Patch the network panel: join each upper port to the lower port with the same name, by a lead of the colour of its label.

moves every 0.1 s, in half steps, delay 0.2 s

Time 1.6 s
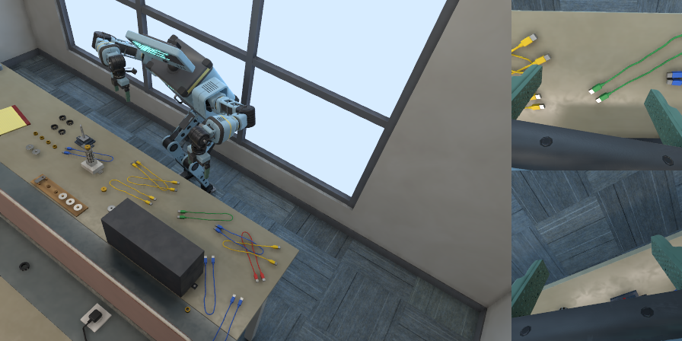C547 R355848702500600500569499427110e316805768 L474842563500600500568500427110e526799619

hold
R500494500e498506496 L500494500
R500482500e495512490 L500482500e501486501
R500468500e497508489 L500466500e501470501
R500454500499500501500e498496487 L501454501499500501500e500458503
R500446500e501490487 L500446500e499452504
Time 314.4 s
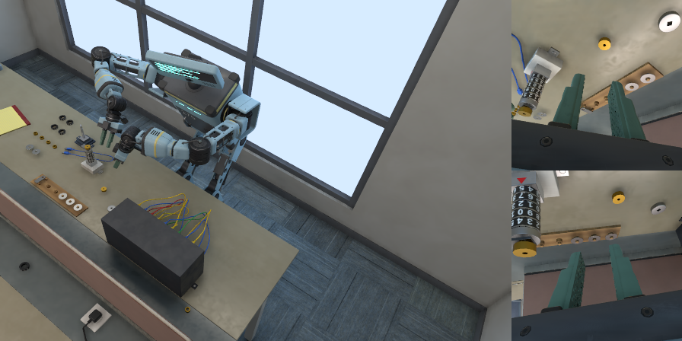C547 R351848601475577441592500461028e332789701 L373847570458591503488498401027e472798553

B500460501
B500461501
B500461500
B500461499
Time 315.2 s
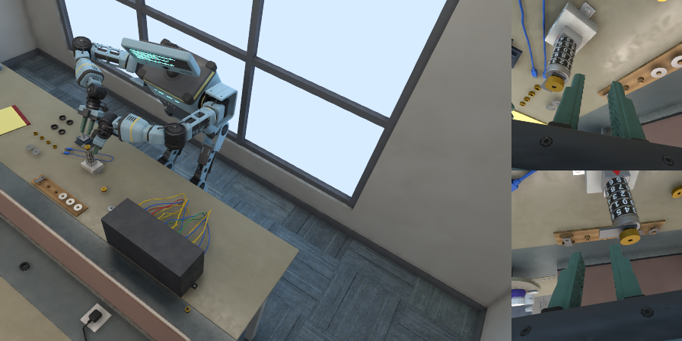C547 R322848620475577441592500461028e303789721 L344847590458591503489498401027e443798573

B500465500
B500466500
B500467500
B500468500
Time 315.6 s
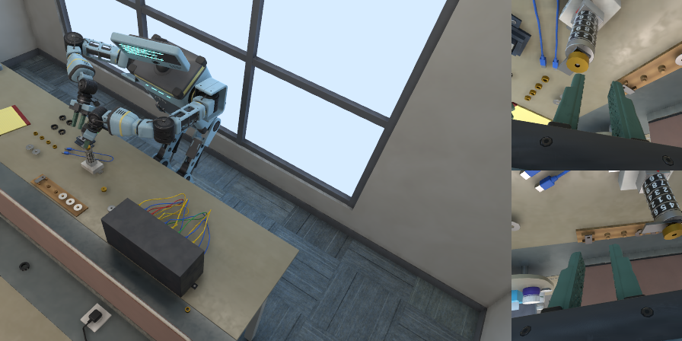C547 R309848629475577441592500461028e290789730 L331847599458591503489498401027e430798582

B500469500
B500470500
B500472500
B500474500
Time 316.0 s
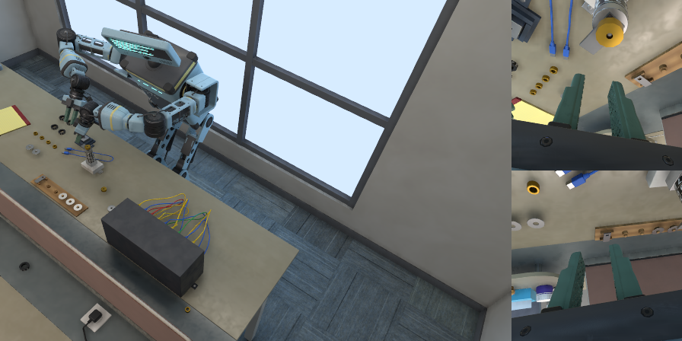C547 R298848637475577441592500461028e279789738 L320847607458591503489498401027e419798590

B500475500
B500476500
B500478500
B500480500
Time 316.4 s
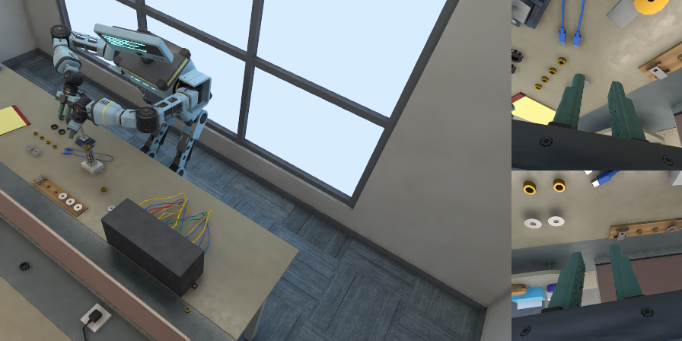C547 R289848643475577441592500461028e270789744 L311847613458591503489498401027e409798596

B500482500
B500484500
B500485500
B500487500
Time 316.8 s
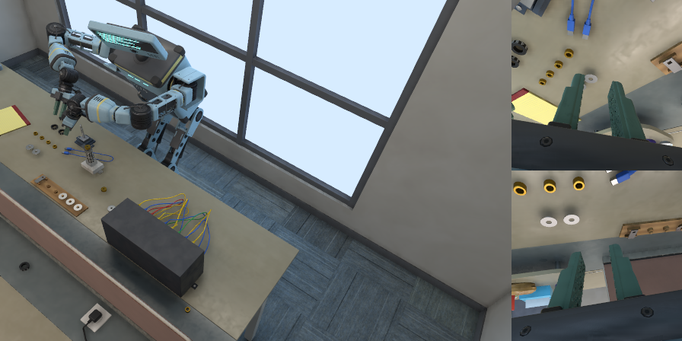C547 R282848648475577441592500461028e263789749 L304847618458591503489498401027e403798601

B500489500
B500491500
B500493500
B500495500
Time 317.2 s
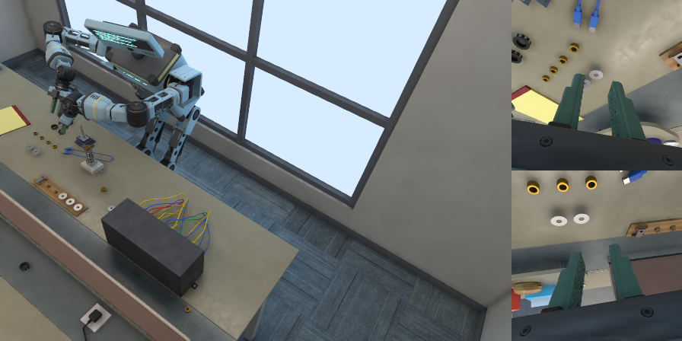C547 R278848651475577441592500461028e259789752 L300847620458591503489498401027e398798604

B500497500
hold
hold
L501522501
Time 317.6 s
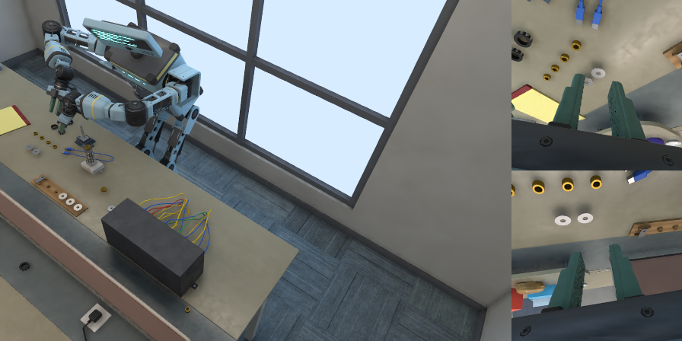C547 R276848652475577441592500461028e257789752 L298847621458591503489498401027e397798605

L500548503
L500574503
L499588504
L500596506e496546504
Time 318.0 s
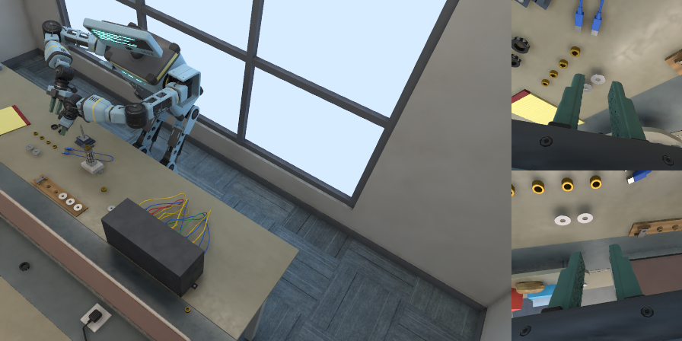C547 R276848652475577441592500461028e257789752 L299857622458591503489498401027e397803604

L502590504e499542504
L500574503e497538506
L500554503e497530506
L499526501e500514503
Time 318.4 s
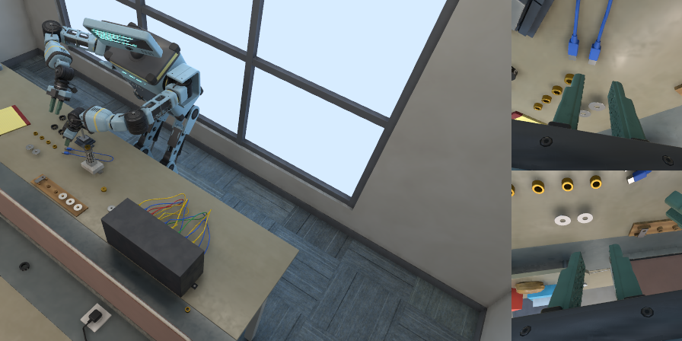C547 R276848652475577441592500461028e257789752 L299876622458591503489498401027e396813606

Le499504501
hold
hold
L485518502
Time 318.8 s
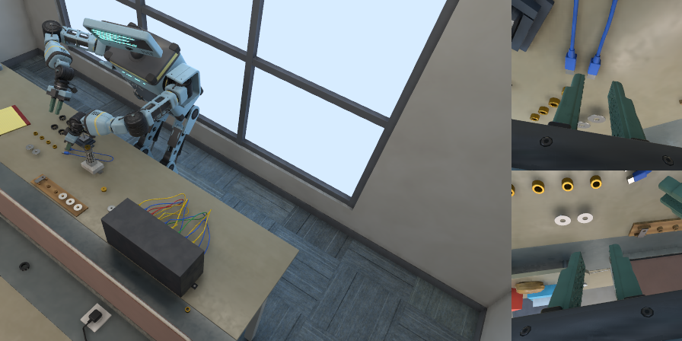C547 R276848652475577441592500461028e257789752 L298880622458591503489498401027e396815606

L469534504500498500500
L468544506500496500500
L473544503500496500500
L486540501
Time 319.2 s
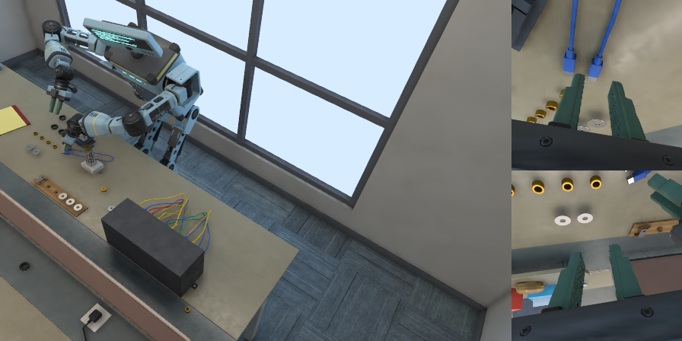C547 R276848652475577441592500461028e257789752 L293886623458591502490498401027e391819611

L497532500
L500518500
hold
hold
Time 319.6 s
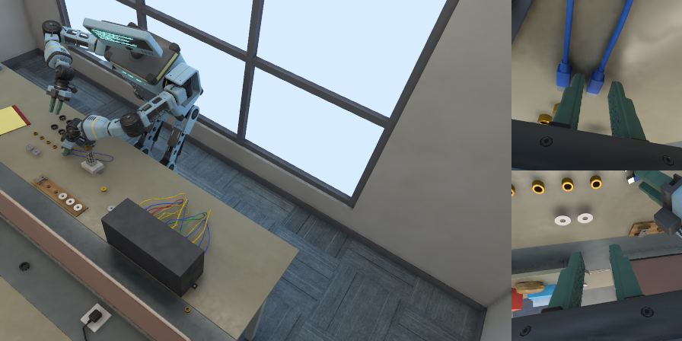C547 R277848652475577441592500461028e257789752 L292893623458591502491498400027e389824614

L500500500500500500473
hold
hold
hold
R500500500500500500522 L500496500
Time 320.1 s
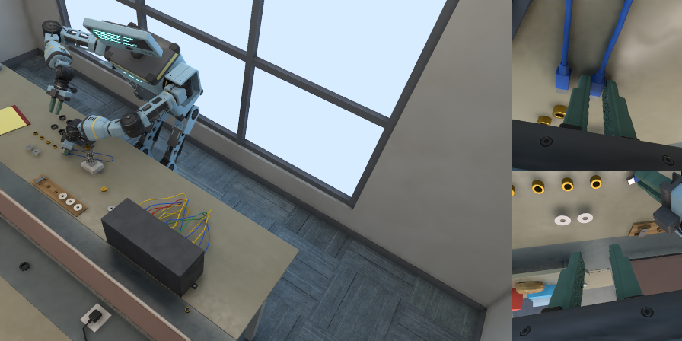C547 R276848652475577441592500461028e257789752 L292893623458591502491498400013e389824614

L501478501
L501456501e502470489
L500434500e502456486
L499416499e505450486
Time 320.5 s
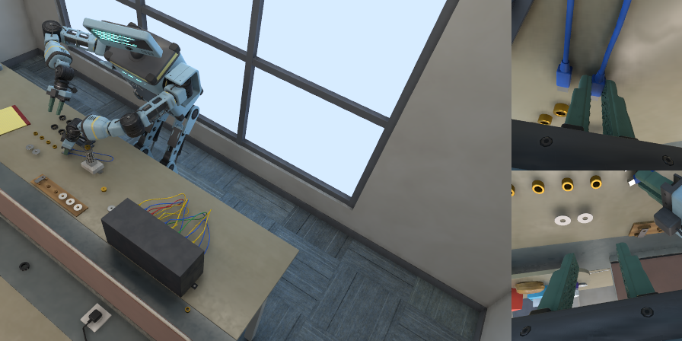C547 R276848652475577441592500461050e257789752 L292890623458591502491498400013e389821612

L497400500502500504500e509448484
L497394500502500507500e519446482
L497392500502500510500e518448484
R497500500501502499500 L497390500501500511500e519450485
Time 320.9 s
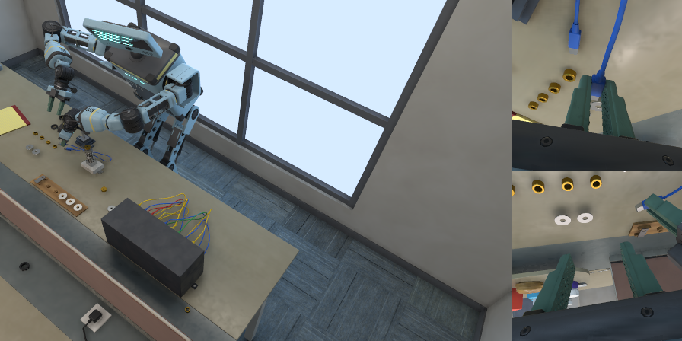C547 R276848652475577441592500461050e257789752 L291870624456590502491498400013e391809609

R485498505508508497500 L497390500502500513500e516452488
R471494509515514495500 L499390499502500513500e514452491
R458490511519518491500 L497390500502500513500e517454493
R450486514522522488500e500498494 L496392499502500513500e511456497
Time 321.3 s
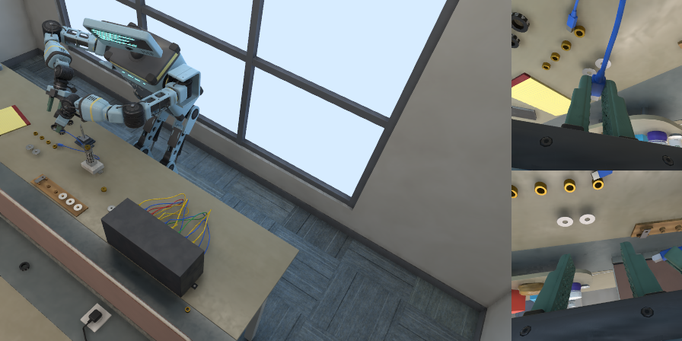C547 R274847652474579445590500457050e258787752 L291846624448585503491498400013e395798606

R445482513523524486500 L494390500502500513500e511454499
R447482508525524485500 L496392499502500513500
R460472491523524483500 L497388500502500513500
R479470473523526483500 L499390499502500513500
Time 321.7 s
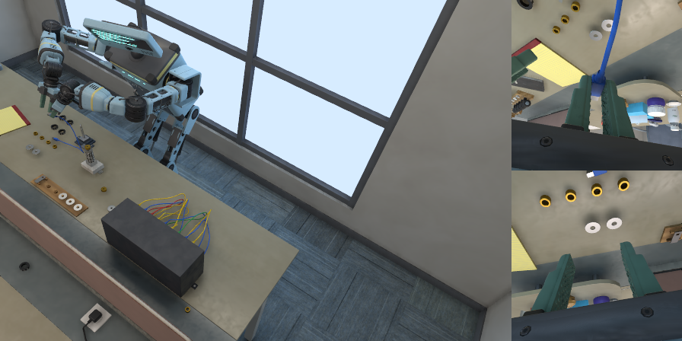C547 R263844655475590464582499443050e258785749 L290821624440580504491499400013e398789606

R505474462522526482500 L497390497501500514500e508454510
R528482458520524481500 L500390497501500514500
R542486457520524481500 L503388497502500513500
R548490459519524479500 L506392497502500513500
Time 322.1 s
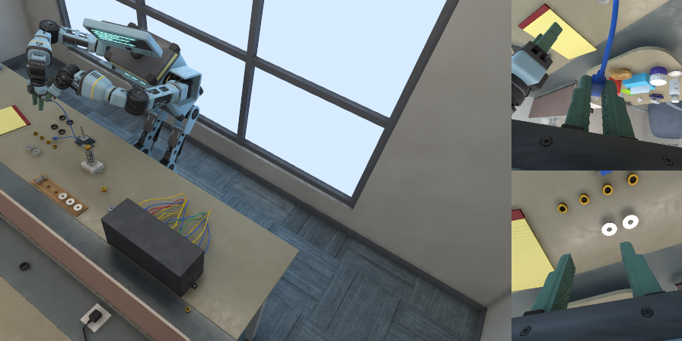C547 R261838649484597484570499428050e261779732 L290796623432573505491499400013e399779608

R549492461517524478500 L510390492501498514500e506458514
R550492459516526477500 L514390491501500514500e511454515
R550492459514526478500 L519392488502500513500e513458515
R550490459513524477500 L522394485502500513500e512460516
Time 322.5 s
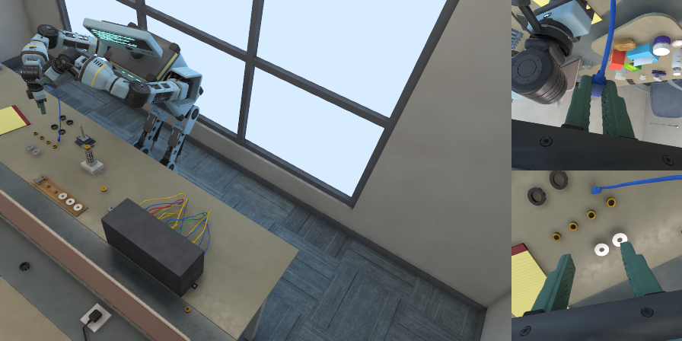C547 R274836639502600501553500415050e266779715 L292769622424565506492500400013e401770611

R552490458511524475500 L527396482501500514500
R552492458511524475500 L534400480499498513500
R553492459510524474500e527514449 L540406477501498511500
R554492458509526473500e526514459 L540416477502500513500
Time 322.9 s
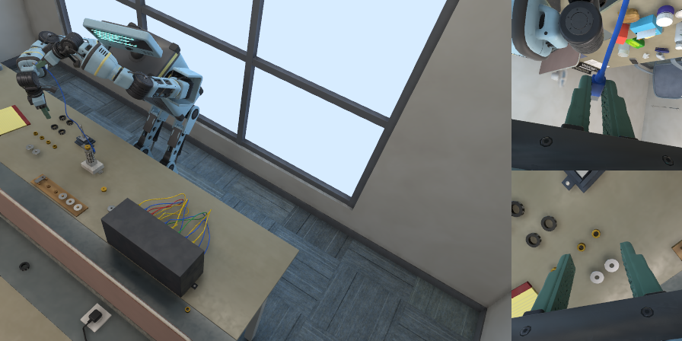C547 R284834631519598508539500408050e272781702 L297749619419558507492500400013e404762614

R556492459507526471500e524516462 L533434479502500513500
R557496460506524473500 L525452485500500508500
R559498462503524473500 L512472492
R561502466503524470500
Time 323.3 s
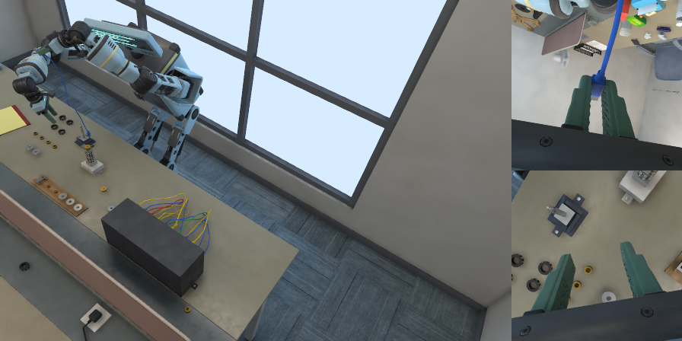C547 R296832621541591509520500402050e277785693 L306732614414551507492500400013e408757615

R558506474501524472500
R556508480502522474500
R546508488500520476500
R535508494499518480500
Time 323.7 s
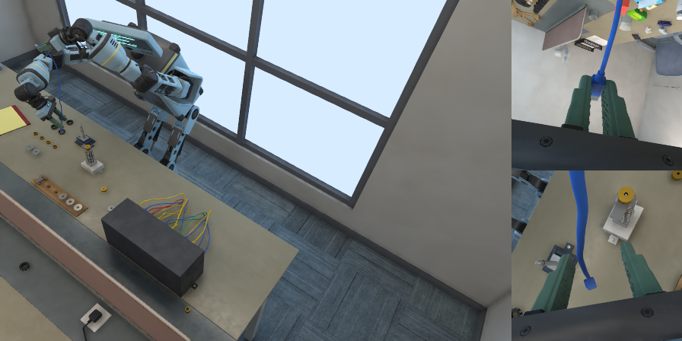C547 R309832615560580502503500400050e277791691 L306730614414550507492500400013e408757616

R518504498498510487500e485524513 L500500500
hold
R500500500500500500500
hold
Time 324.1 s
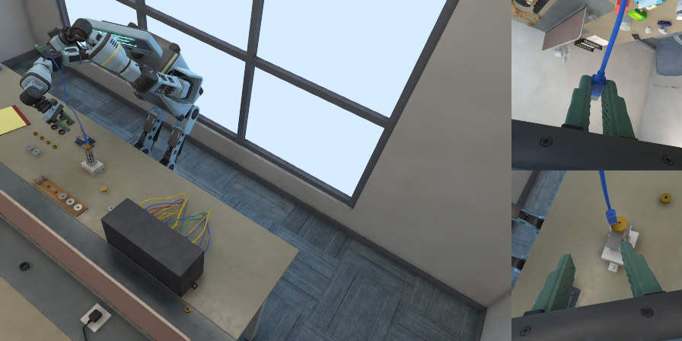C547 R315834613570572495492500400050e274796694 L306730614414550507492500400013e408757616

hold
hold
hold
hold
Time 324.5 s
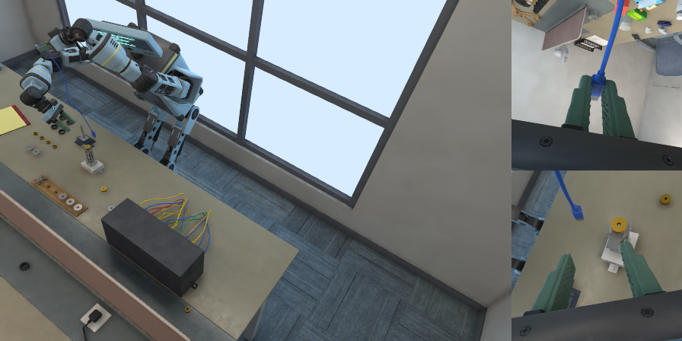C547 R315833613569572495492500400050e275795694 L307730614414550507492500400013e408757616

hold
hold
hold
hold
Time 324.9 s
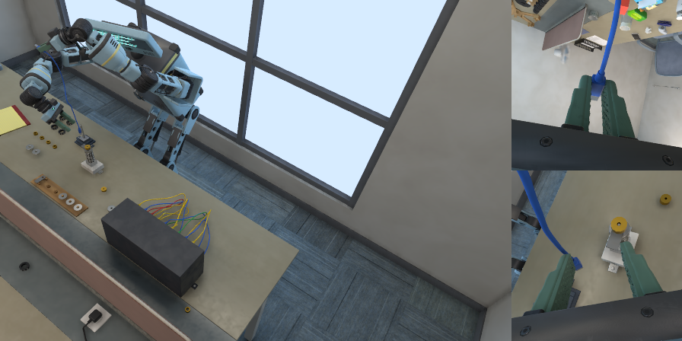C547 R315834613569572495493500400050e275795694 L307730614414550507492500400013e408757616

hold
hold
hold
hold
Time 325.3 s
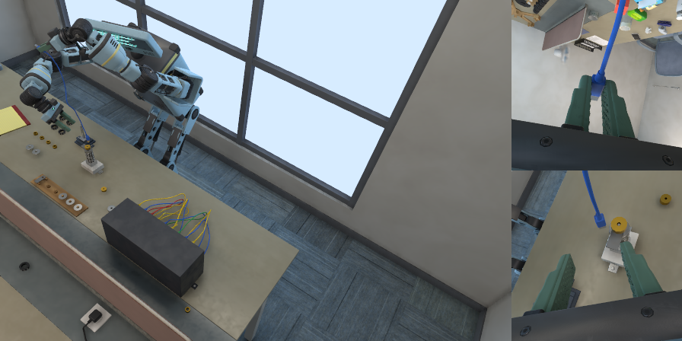C547 R315834613569572495493500400050e275795694 L306730614414550507492500400013e408757616

hold
hold
hold
hold
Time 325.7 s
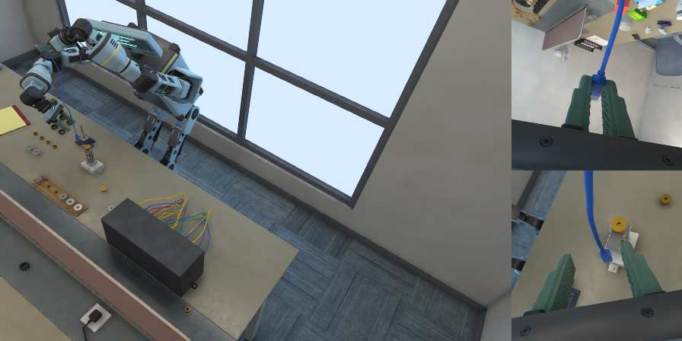C547 R315834613569572495493500400050e275795694 L306730614414550507492500400013e408757616

hold
hold
hold
hold
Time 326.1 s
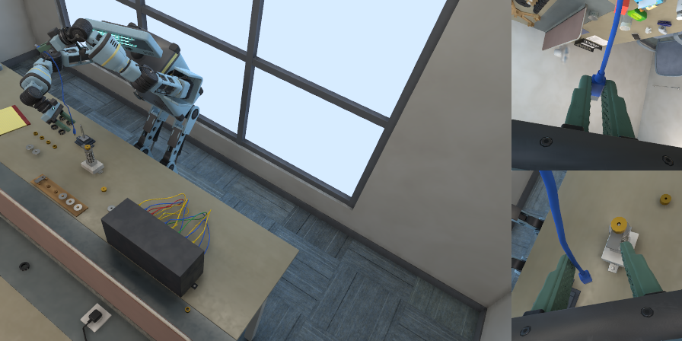C547 R315834613569572495493500400050e275795694 L306730614414550507492500400013e408757616

hold
hold
hold
hold
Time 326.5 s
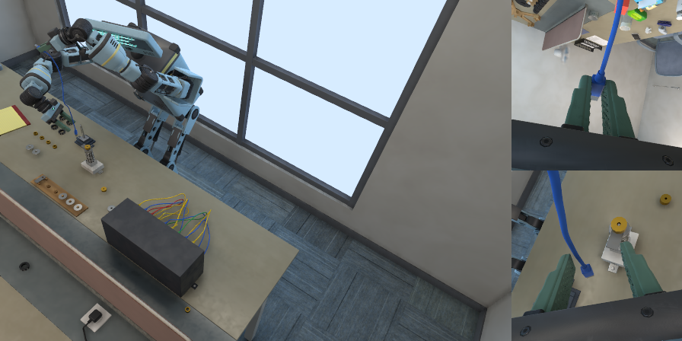C547 R315834613569572495493500400050e275795694 L306730614414550507492500400013e408757616

hold
hold
hold
hold
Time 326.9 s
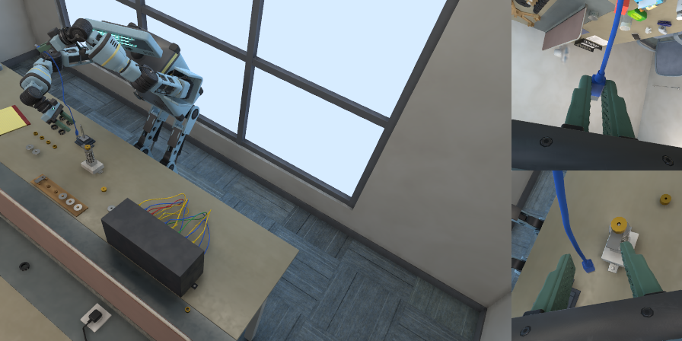C547 R315834613569572495493500400050e275795694 L306730614414550507492500400013e408757616

hold
hold
hold
hold
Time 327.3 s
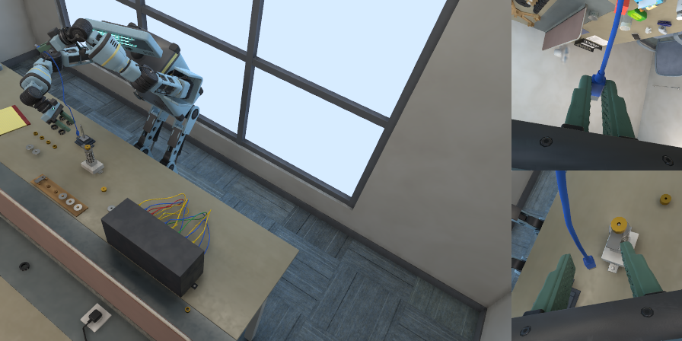C547 R315834613569572495493500400050e275795694 L306730614414550507492500400013e408757616

hold
hold
hold
hold
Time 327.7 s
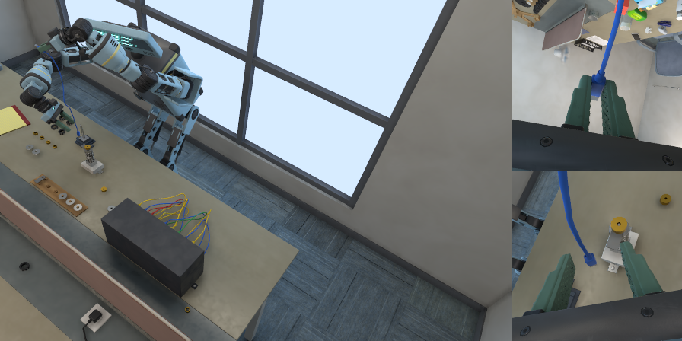C547 R315834613569572495493500400050e275795694 L306730614414550507492500400013e408757616

hold
hold
hold
hold
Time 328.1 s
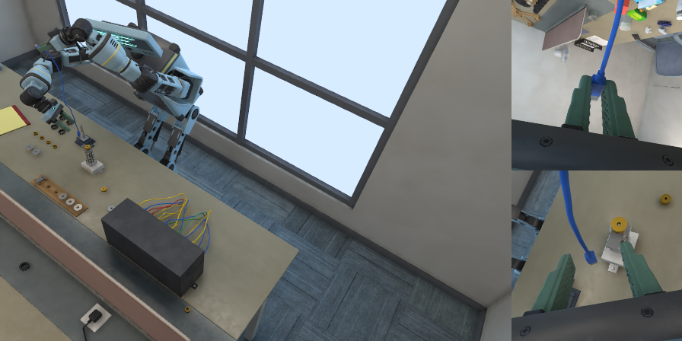C547 R315834613569572495493500400050e275795694 L306730614414550507492500400013e408757616

hold
hold
hold
hold
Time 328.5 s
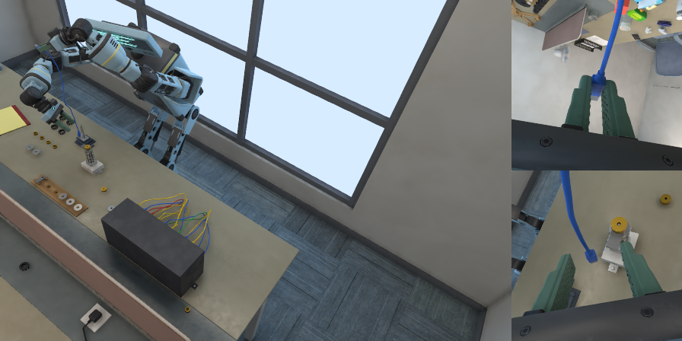C547 R315834613569572495493500400050e275795694 L306730614414550507492500400013e408757616

hold
hold
B500501500
B500503500
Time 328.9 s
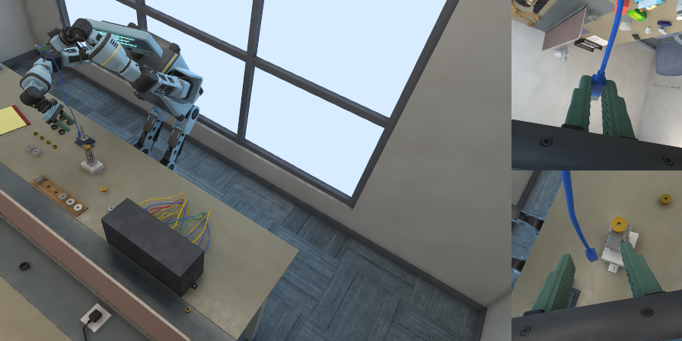C547 R315834613569572495493500400050e275795694 L306730614414550507492500400013e408757616

B500506500
R501500499 B500508500
B500509500
B500511500
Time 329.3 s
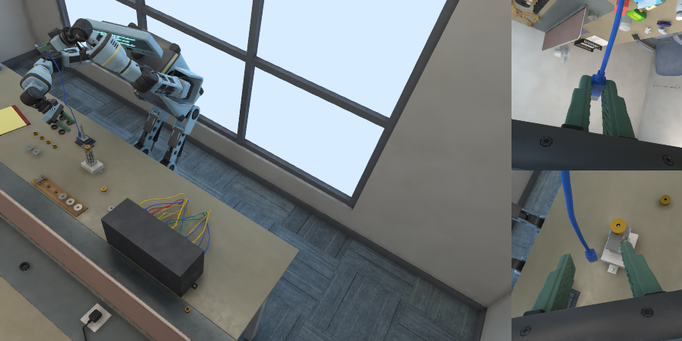C547 R317834613569572495493500400050e276795692 L308730613414550507492500400013e410757614

B500513500
B500515500
B500516500
B500518500
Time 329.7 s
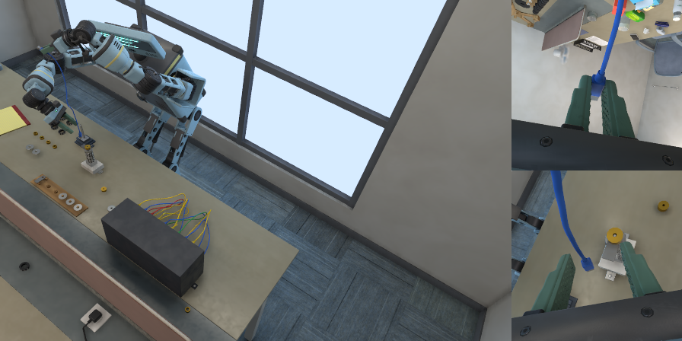C547 R321834609569572495493500400050e281795689 L312730610414550507492500400013e414757611

B500519500
B500521500
B500523500
B500524500
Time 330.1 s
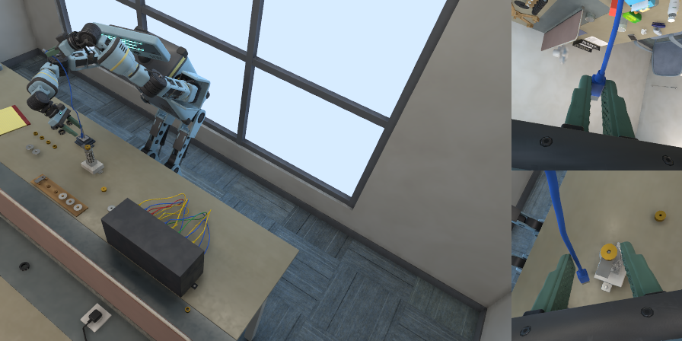C547 R328834605569572495493500400050e288795684 L319730605414550507492500400013e421757606

B500525500
B500527500
B500528500
B500530500
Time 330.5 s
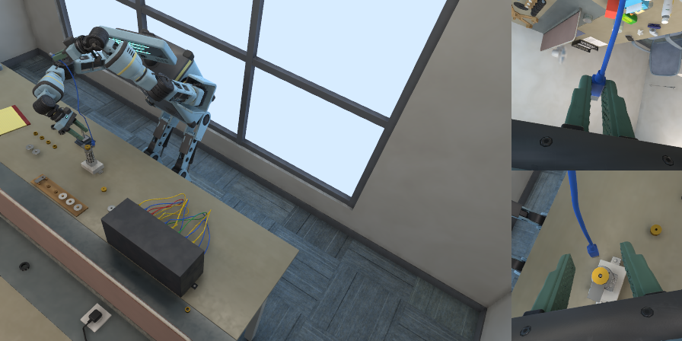C547 R337834599569572495493500400050e297795678 L328730599414550507492500400013e431757600

B500531500
B500532500
B500533500
B501534500
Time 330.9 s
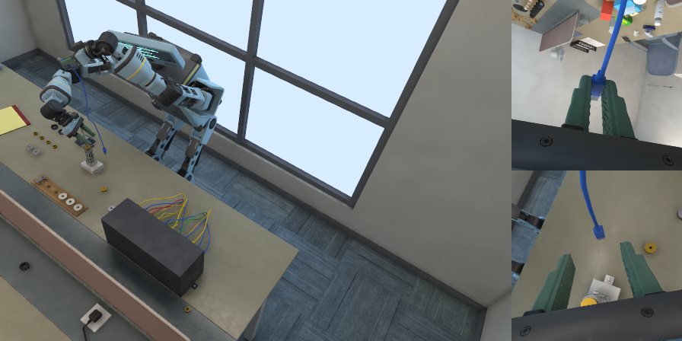C547 R348834591569572495493500400050e309795670 L339730591414550507492500400013e442757592

B501535500
B500536500
B500537500
B500537500
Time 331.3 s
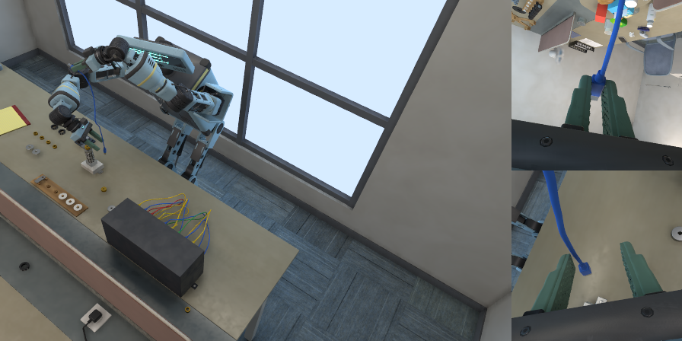C547 R360834582569572495493500400050e321795661 L351730582414550507492500400013e455757583

B500538500
B500539500
B500539499
B500539499
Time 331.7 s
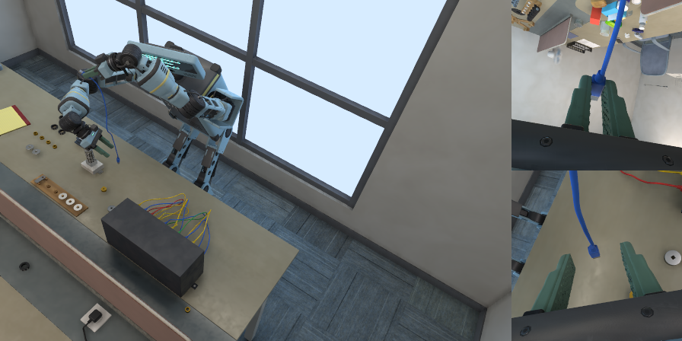C547 R374834573569572495493500400050e335795652 L365730573414550507492500400013e469757574

B500540500
B500540500
B500540500
B500540500
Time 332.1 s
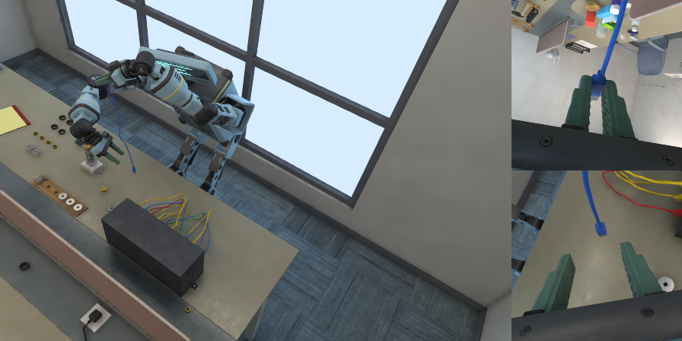C547 R388834563569572495492500400050e350795642 L379730563414550507492500400013e483757564

B500540500
B500540500
B500540500
B500539500
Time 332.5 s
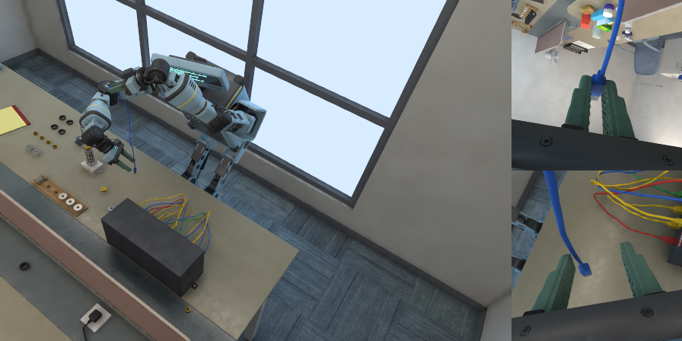C547 R403834553569572495492500400050e364795632 L394730553414550507492500400013e498757554

B500539500
B500539500
B500538500
B500537500
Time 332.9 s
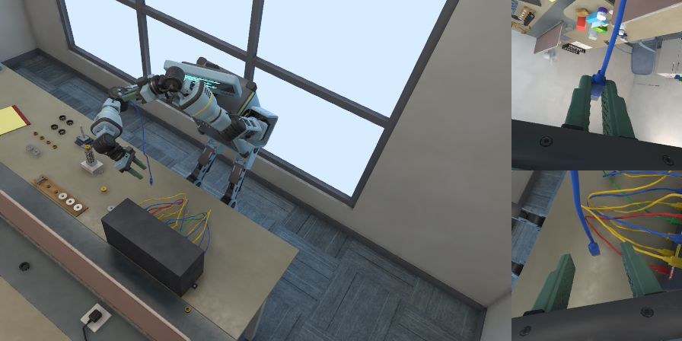C547 R417834543569572495492500400050e379795622 L409730543414550507492500400013e512757544

B500536500
B500536500
B501535500
B501534500
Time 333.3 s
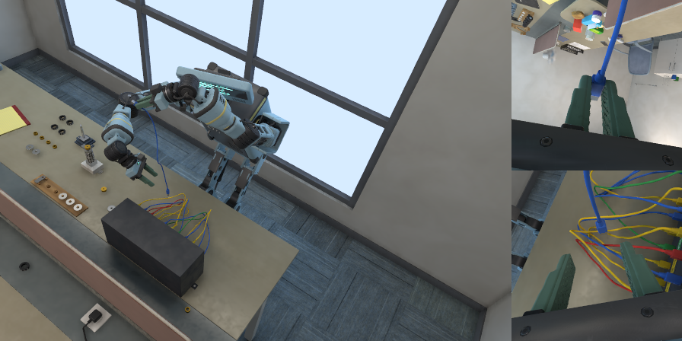C547 R431834533569572495492500400050e392795612 L422730534414550507492500400013e525757535

B500533500
B500532500
B500531500
B500529500
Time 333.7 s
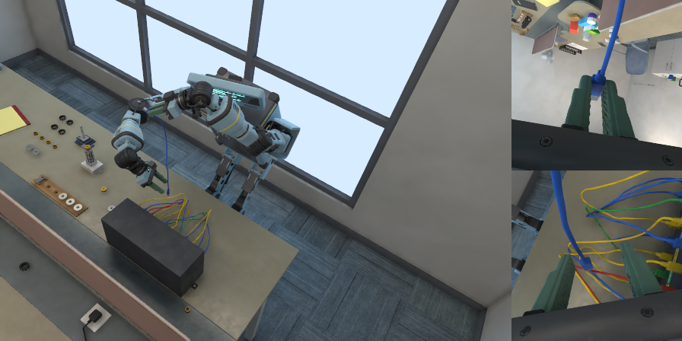C547 R443834525569572495492500400050e404795604 L434730525414550507492500400013e537757526

B500528500
B500527500
B500525500
B500524500
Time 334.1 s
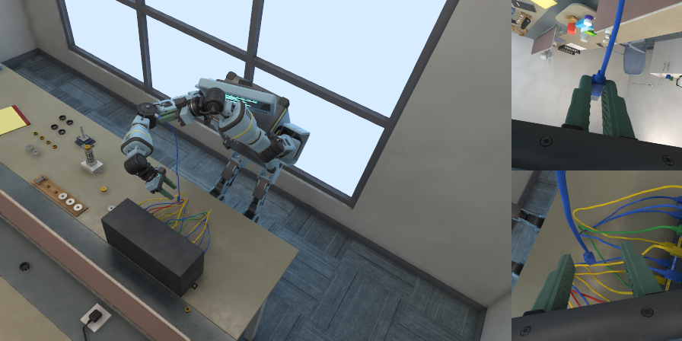C547 R454834517569572495492500400050e415795597 L445730518414550507492500400013e548757519

B500522500
B500521500
B500519500
B500518500
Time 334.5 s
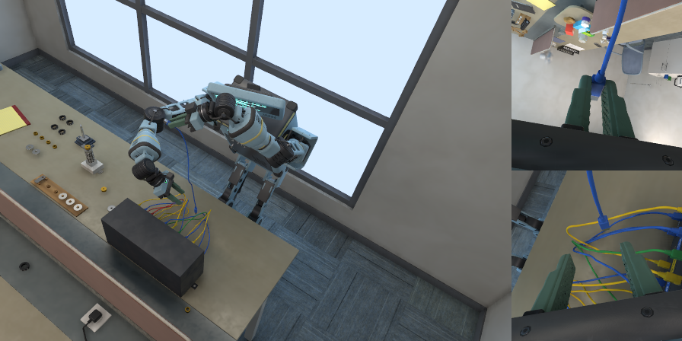C547 R462834511569572495492500400050e423795591 L454730512414550507492500400013e556757513

B500516500
B500514500
B500512500
B500511500
